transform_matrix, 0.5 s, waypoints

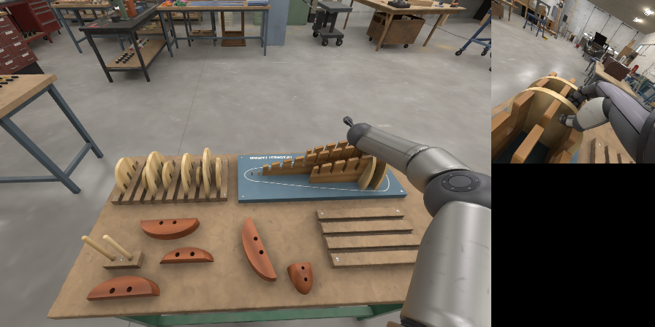R 643 -469 166, 39 -19 -90, -1 -98 21, 21, tips 13 22 105, 20 56 106, 5 56 106, -8 35 50. Base. Camera 132 -5 649, 69 -2 -72, -3 -100 0
matrix: 0.920 -0.010 0.391 0.643 0.072 -0.978 -0.194 -0.469 0.385 0.206 -0.900 0.166; gripper: 0.021; thumb: 0.013 0.022 0.105; index: 0.020 0.056 0.106; middle: 0.005 0.056 0.106; ring: -0.008 0.035 0.050
base: 0.000 0.000 0.000

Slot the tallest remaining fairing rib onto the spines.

matrix: 0.920 -0.010 0.391 0.638 0.072 -0.978 -0.194 -0.466 0.385 0.206 -0.900 0.189; gripper: 0.023; thumb: 0.013 0.021 0.105; index: 0.020 0.057 0.106; middle: 0.005 0.058 0.106; ring: -0.008 0.034 0.055
